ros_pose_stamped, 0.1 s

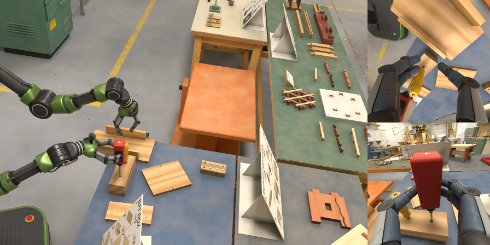R 611 -193 1001, 94 -30 -17, -30 -95 0, 35, tips 0 -26 144, 12 27 147, -12 26 146. L 678 -26 971, -12 -6 -99, 99 10 -12, 34, tips 0 27 145, 12 -25 146, -12 -25 147. Base. Camera 427 -1297 2108, 30 71 -64, 95 -31 9
right_pose: {position: {x: 0.6107, y: -0.1925, z: 1.0006}, orientation: {x: 0.756, y: -0.118, z: 0.636, w: 0.099}}
right_gripper: {position: 0.0352}
right_thumb: {thumb_x: 0.0000, thumb_y: -0.0259, thumb_z: 0.1439}
right_index: {index_x: 0.0115, index_y: 0.0266, index_z: 0.1465}
right_middle: {middle_x: -0.0115, middle_y: 0.0262, middle_z: 0.1464}
left_pose: {position: {x: 0.6776, y: -0.0257, z: 0.9708}, orientation: {x: -0.669, y: -0.740, z: 0.061, w: 0.022}}
left_gripper: {position: 0.0343}
left_thumb: {thumb_x: 0.0000, thumb_y: 0.0267, thumb_z: 0.1453}
left_index: {index_x: 0.0115, index_y: -0.0246, index_z: 0.1465}
left_middle: {middle_x: -0.0115, middle_y: -0.0247, middle_z: 0.1465}
base: {forward: 0.0000, left: 0.0000, turn_left: 0.000}

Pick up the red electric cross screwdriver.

right_pose: {position: {x: 0.6144, y: -0.2054, z: 1.0461}, orientation: {x: 0.739, y: -0.133, z: 0.652, w: 0.107}}
right_gripper: {position: 0.0205}
right_thumb: {thumb_x: 0.0000, thumb_y: 0.0060, thumb_z: 0.1290}
right_index: {index_x: 0.0115, index_y: -0.0034, index_z: 0.1346}
right_middle: {middle_x: -0.0115, middle_y: -0.0018, middle_z: 0.1354}
left_pose: {position: {x: 0.6775, y: -0.0259, z: 0.9720}, orientation: {x: -0.669, y: -0.740, z: 0.061, w: 0.023}}
left_thumb: {thumb_x: 0.0000, thumb_y: 0.0272, thumb_z: 0.1454}
left_index: {index_x: 0.0115, index_y: -0.0247, index_z: 0.1464}
left_middle: {middle_x: -0.0115, middle_y: -0.0248, middle_z: 0.1465}
